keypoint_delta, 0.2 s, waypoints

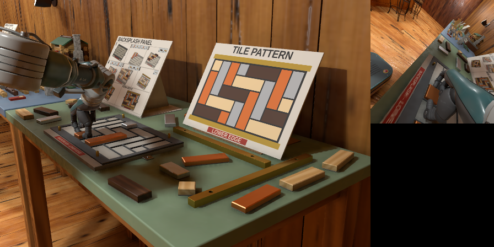R -315 369 1094, -1 100 1, -61 -2 79, 19, tips 17 23 107, 17 69 108, 6 45 62, -10 43 56, -22 42 51. Base. Camera 1232, 0 29 96, 100 2 0

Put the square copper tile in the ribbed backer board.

R500501500503499497498499504t500498500i500501500m500500500r500500500l501500500
